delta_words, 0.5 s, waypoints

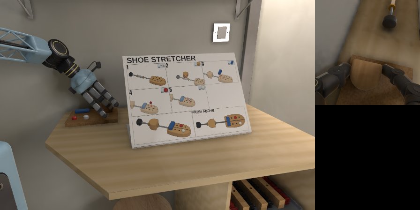R -225 260 840, 59 77 25, 38 2 -93, 54, tips 0 -42 176, 30 122 159, 0 35 182, -30 122 159. Base. Camera 318, 0 31 95, 100 1 0

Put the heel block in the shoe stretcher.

R right 5 up 25 tipaway 0 close 15t500505499i500504496m500493499r500504496 B500500500
